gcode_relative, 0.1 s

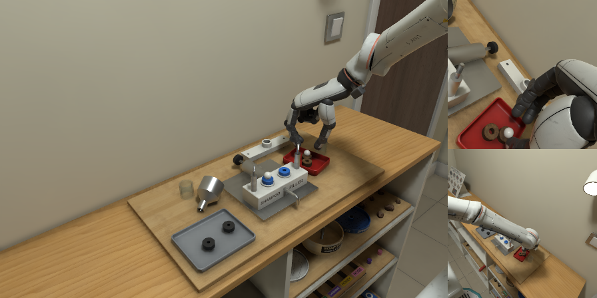R 615 -171 79, 1 0 -100, 91 42 1, 32, tips 21 39 177, 34 93 178, 9 93 178, -14 57 94, -31 56 85. Base. Camera 63 507 577, 70 -49 -52, -59 -81 -4

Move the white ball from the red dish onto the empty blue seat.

G91 G1 X-1.2 Y0.2 Z-6.6 A0.0 B0.0 C0.0 S26.0
M100 (thumb) 0.2 5.8 -0.4
M100 (index) 0.0 -4.2 -0.1
M100 (middle) -0.2 -5.9 0.6
